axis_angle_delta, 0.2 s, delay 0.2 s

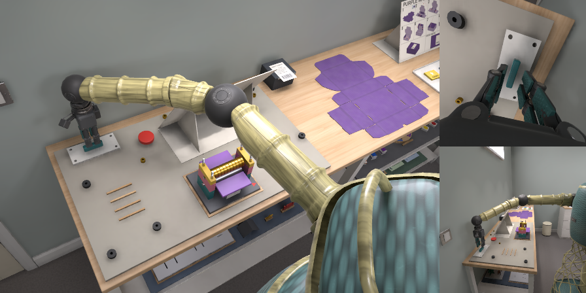R 989 -10 84, 0 0 -100, 99 -17 0, 32. Base. Camera 130 248 1097, 43 -46 -78, -65 -76 10

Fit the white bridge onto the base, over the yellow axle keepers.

position: 0.0 0.0 -0.8; rotation: 0.09 0.16 0.98 0.2
base: 0.0 0.0 0.0
